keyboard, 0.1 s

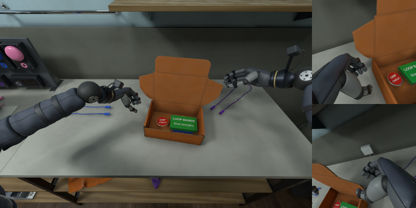R 302 340 467, -87 49 5, 12 12 99, 36, tips 15 21 124, 21 73 125, 4 73 126, -13 73 122, -28 75 109. L -89 452 437, 52 85 -7, -16 2 -99, 38, tips 15 -20 124, 21 -73 125, 4 -74 125, -12 -73 122, -27 -75 109. Base. Head 10 45. Camera 563, 0 71 70, 100 0 0

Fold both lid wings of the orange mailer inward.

L> a13 r5 w15 k1 l3 x5 middle 0 1 0
